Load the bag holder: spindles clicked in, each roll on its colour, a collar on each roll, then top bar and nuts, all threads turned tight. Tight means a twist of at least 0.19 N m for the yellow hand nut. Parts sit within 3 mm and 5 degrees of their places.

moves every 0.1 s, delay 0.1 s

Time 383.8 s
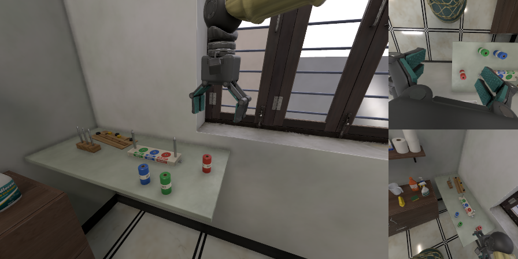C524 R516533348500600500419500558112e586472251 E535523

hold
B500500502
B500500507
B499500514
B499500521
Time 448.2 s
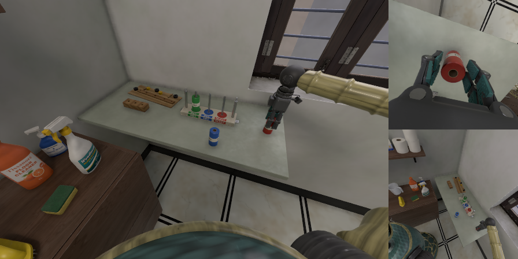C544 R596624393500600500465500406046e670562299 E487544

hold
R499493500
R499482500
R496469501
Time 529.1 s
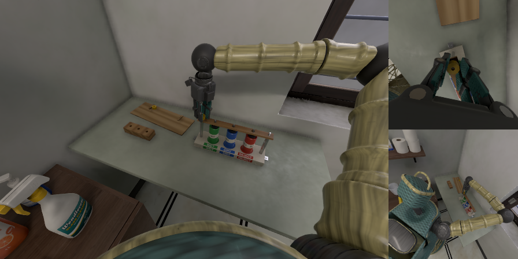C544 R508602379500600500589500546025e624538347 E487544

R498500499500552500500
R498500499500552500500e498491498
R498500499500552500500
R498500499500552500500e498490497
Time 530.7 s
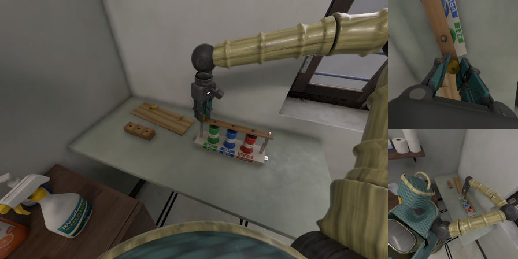C544 R508602379500600499412500452025e619517341 E487544

R497500501501553500500
R498500501501552500500e492483494
R498499501501552500500
R498500501501552500500e490481493
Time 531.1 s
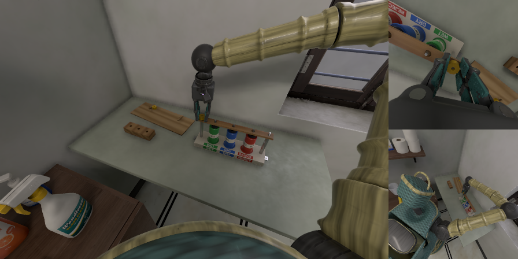C544 R508602379500600499404500528024e616510338 E487544

R498500501501552500500
R498500501501552500500e488480491
R498500501501552500500
R499500501501552500500e486478490
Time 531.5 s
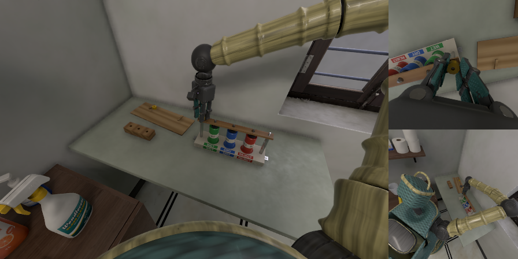C544 R508602379500600500452500588024e611502335 E487544

R499499500501541500500
R499499500501520500500
hold
hold
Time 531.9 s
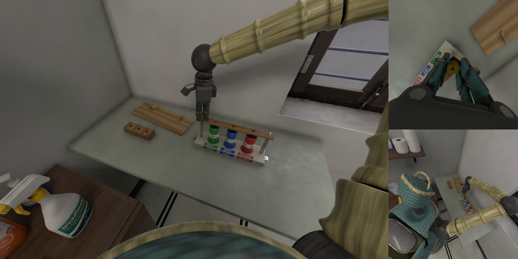C544 R508602379500600500497500600024e607495331 E487544

R499499500501491500510
R499499500501480500500e507510505
R499500500501466500500
R500501500500455500500e513521509
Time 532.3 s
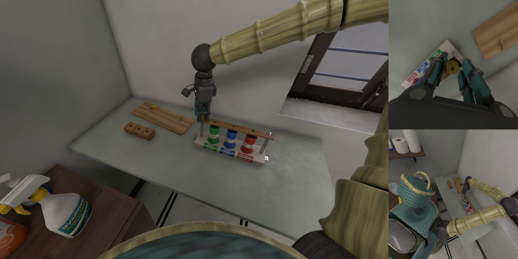C544 R508602379500600500477500597035e608497332 E487544

R500500500500449500500e514523510
R500500500500448500500e512522510
R499500499500448499500e510520509
R499500499500448499500
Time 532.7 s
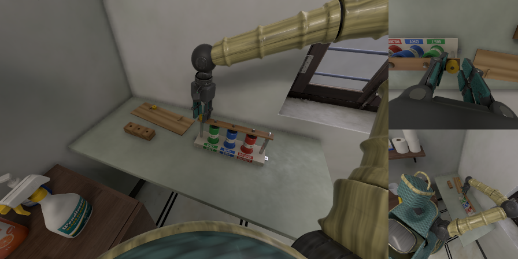C544 R508602379499600500416500554035e613505336 E487544

R500500500500448500500e509519507
R500500500500448500500
R500501500500448500500e507518507
R499500500500448500500
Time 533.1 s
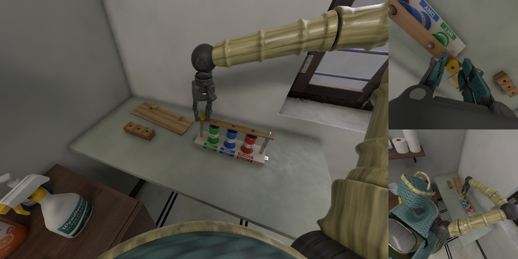C544 R508602379500600500402500479035e617513339 E487544

R499500500500449500500e506516506
R500500499500449499500e505516507
R500500500500448499500
R500500500500448500500e505514504
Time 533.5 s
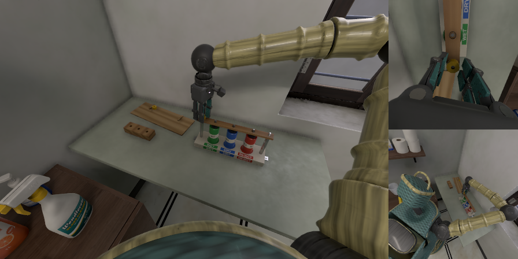C544 R508602379500600500445500417035e620520342 E487544

R499500499500448500500
R500500499500448500500e503515505
R499499500500448500500
R499500500500448500500e503513504
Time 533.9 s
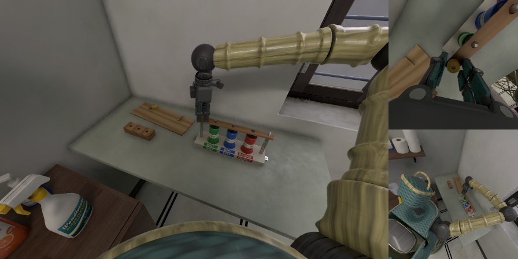C544 R508602379500600500520500402035e621526344 E487544

R500500500500448499500
R500500500500448499500e502512504
R499500500500448500500
R499500500500448500500e503512504
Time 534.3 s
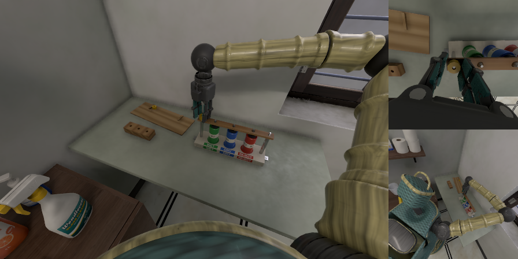C544 R508602379500600500583500444035e622531346 E487544

R500500499500448500500
R500500499500448500500e502511503
R499500499500448500500
R499500500500448500500e501510503
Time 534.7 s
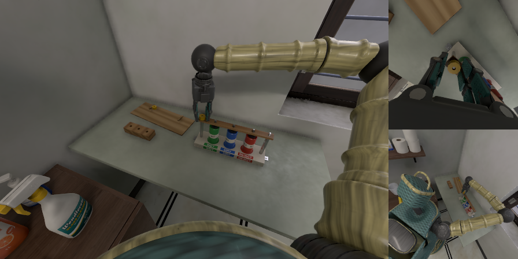C544 R508602379500600500596500529035e623537347 E487544

R500499500500448500500
R500500500500452499500e501510503
R500500500500470500500
R499500500500489500500
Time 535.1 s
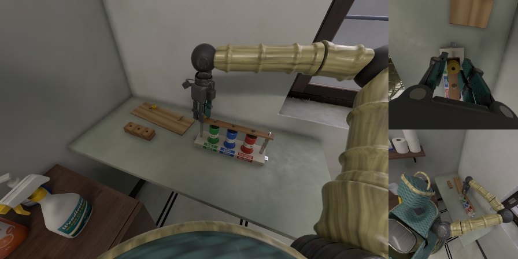C544 R508602379500600500561500579035e624539348 E487544

hold
hold
R499500499500509500480
R500500499500520500500
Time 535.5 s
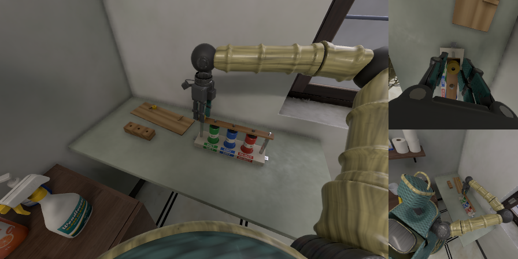C544 R508602379500600500559500581035e624540348 E487544

R500500500500534500500e499495499
R499500499500545500500
R499500499500551500500e498491498
R499500498500552501500
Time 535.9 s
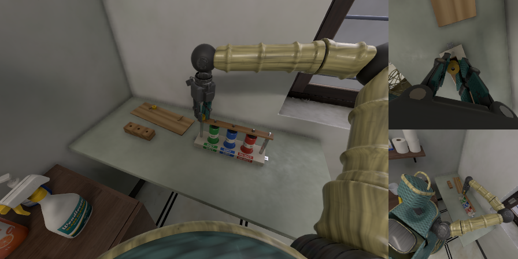C544 R508602379500600500592500538024e623538347 E487544

R499500498500553501500e499492497
R498500498500553501500
R498500498500552501500e498491497
R497500498500552501500
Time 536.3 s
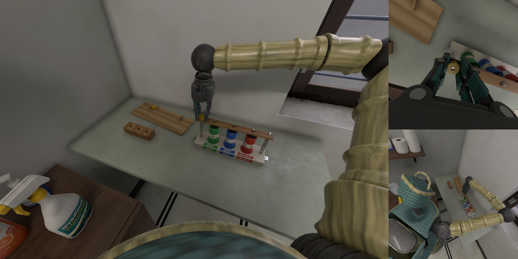C544 R508602379500600500588500453024e622532346 E487544

R497500498500552501500e498490497
R497500499500552501500
R497500499501552501500e498490496
R497500499501553501500
